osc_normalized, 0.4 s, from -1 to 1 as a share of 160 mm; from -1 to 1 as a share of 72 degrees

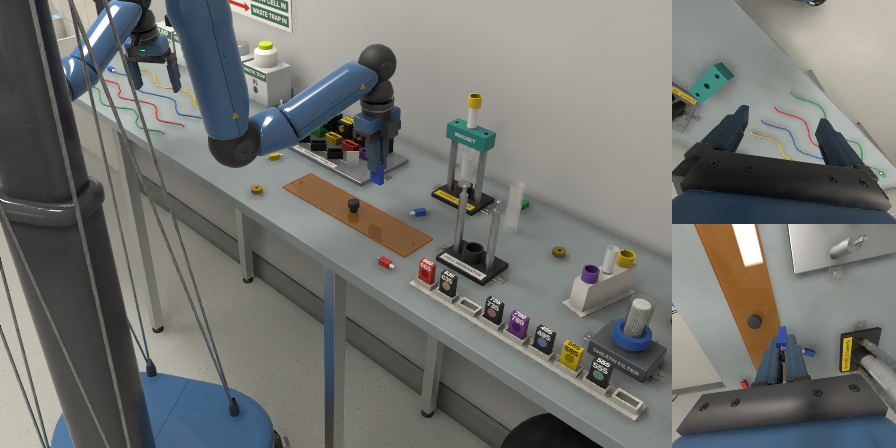R 320 -477 110, 1 -3 -100, 84 -54 3, 11. L 504 117 152, 15 -4 -99, 0 100 -4, 94. Base. Camera -942 -699 824, 80 20 -56, 24 -97 0

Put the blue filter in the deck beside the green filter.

[0.433, 0.388, -0.002, 0.000, 0.000, 0.000, 1.00, 0.000, 0.000, 0.000, 0.000, 0.000, 0.000, -1.00, 0.000, 0.000, 0.000]
